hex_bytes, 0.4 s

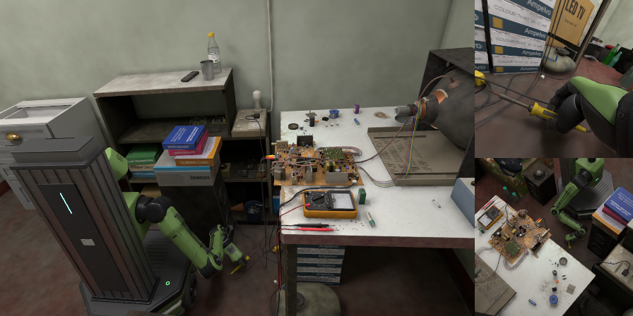R -109 1329 1026, 28 96 4, 54 -12 -83, 14, tips 15 29 124, 24 57 125, 7 59 125, -10 42 56. Camera 1380, -6 53 84, 99 10 0

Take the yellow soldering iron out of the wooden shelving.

71B8158167AA7C68D3FFF800800800800800800800800800800800800
